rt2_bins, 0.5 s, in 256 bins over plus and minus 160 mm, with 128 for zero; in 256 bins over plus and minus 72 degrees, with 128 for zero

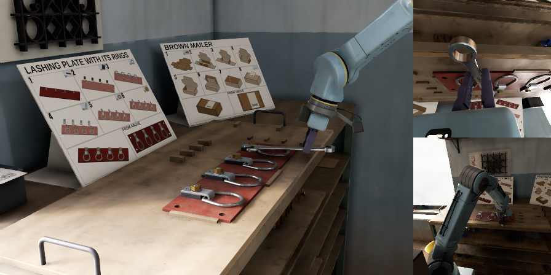R 486 -236 872, 28 9 -96, -30 95 0, 16. Base. Camera 256 816 1187, 41 -87 -26, -91 -42 -2

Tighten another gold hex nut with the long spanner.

0 125 151 124 127 128 127 255 128 128 128
